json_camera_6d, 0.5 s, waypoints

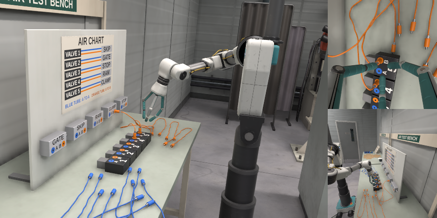R -87 50 1634, -38 89 26, 74 46 -48, 27, tips 0 -19 199, 17 10 200, -17 10 199. Base. Camera 607, 7 -96 -26
{"arm": {"position": [-0.087, 0.050, 1.634], "rotation": [0.550, -0.007, 0.835, 0.742, 0.464, -0.485], "gripper": 0.027, "thumb": [0.000, -0.019, 0.199], "index": [0.017, 0.010, 0.200], "middle": [-0.017, 0.010, 0.199]}, "base": [0.000, 0.000, 0.000]}

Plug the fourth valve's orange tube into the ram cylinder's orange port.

{"arm": {"position": [-0.082, 0.056, 1.683], "rotation": [0.857, 0.188, 0.480, 0.483, 0.035, -0.875], "gripper": 0.027, "thumb": [0.000, -0.020, 0.199], "index": [0.017, 0.010, 0.199], "middle": [-0.017, 0.010, 0.199]}, "base": [0.000, 0.000, 0.000]}
